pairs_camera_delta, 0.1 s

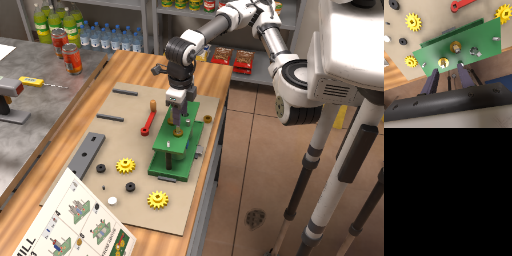R -36 -37 1126, -3 73 68, 34 -63 69, 44. Base. Camera 938, 3 -73 -68

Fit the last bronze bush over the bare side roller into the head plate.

position x=+14 y=-24 z=+14 rotation rx=-0.4 ry=+11.7 rz=+10.9 | base forward=+0 left=+0 turn_left=+0.0
